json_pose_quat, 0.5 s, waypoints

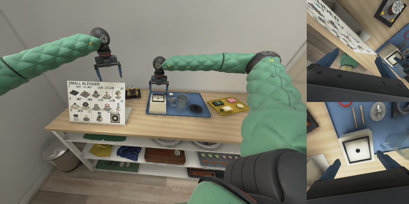R 727 -360 175, 1 0 -100, -49 -87 0, 110. L 796 -57 321, 0 0 -100, 0 -100 0, 110. Base. Camera 141 -42 591, 71 -33 -61, -42 -91 0
{"right": {"position": [0.727, -0.360, 0.175], "rotation": [0.001, -0.968, 0.251, -0.004], "gripper": 0.110}, "left": {"position": [0.796, -0.057, 0.321], "rotation": [0.001, -1.000, 0.000, 0.000], "gripper": 0.110}, "base": [0.000, 0.000, 0.000]}

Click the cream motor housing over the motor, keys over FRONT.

{"right": {"position": [0.726, -0.360, 0.155], "rotation": [-0.001, -0.968, 0.251, 0.001]}, "left": {"position": [0.798, -0.056, 0.320], "rotation": [0.001, -1.000, 0.000, 0.001]}, "base": [0.000, 0.000, -0.001]}
